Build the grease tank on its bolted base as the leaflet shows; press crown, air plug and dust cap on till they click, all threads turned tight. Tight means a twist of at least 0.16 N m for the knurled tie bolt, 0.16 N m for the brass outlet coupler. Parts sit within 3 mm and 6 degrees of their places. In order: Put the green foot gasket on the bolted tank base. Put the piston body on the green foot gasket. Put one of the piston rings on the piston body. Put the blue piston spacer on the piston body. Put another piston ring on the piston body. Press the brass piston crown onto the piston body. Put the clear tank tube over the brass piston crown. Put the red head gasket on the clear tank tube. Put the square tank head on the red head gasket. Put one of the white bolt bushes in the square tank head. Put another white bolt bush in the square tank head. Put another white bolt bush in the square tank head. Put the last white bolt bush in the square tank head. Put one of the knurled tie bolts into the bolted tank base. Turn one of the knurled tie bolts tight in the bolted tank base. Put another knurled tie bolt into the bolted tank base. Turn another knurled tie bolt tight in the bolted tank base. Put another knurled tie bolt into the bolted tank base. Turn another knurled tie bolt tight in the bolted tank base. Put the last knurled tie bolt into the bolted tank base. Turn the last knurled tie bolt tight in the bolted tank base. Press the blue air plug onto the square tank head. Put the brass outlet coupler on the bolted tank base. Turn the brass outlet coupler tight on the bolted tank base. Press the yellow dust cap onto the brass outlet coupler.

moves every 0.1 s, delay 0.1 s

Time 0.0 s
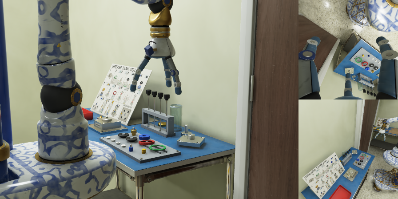C511 R511549541501600500438500579142t500418647i571541647m429541647e443467502

hold
R500499500t500506500i495497500m505497500
R500497500t500512500i490494500m510494500
R500496500t500511500i490494500m510494500
Rt500509499i491495499m509495499
Rt500506500i491495500m509495500
Rt500505500i490495500m510495500
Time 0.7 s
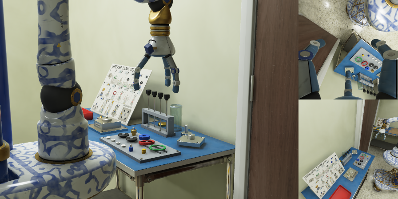C511 R511548541501600500438500579121t500431647i559534647m441534647e442467502

Rt500506500i490494500m510494500
Rt500507500i490494500m510494500
Rt500508500i490494500m510494500
Rt500508500i496498500m504498500
Rt500508500i496498500m504498500
